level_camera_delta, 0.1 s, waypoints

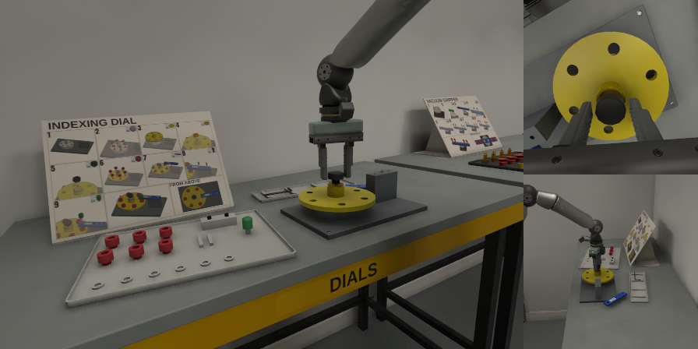R 163 154 661, 0 100 0, -100 0 -10, 45. Camera 260, -1 22 98, 100 6 0

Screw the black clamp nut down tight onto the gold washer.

R500501500500501500460
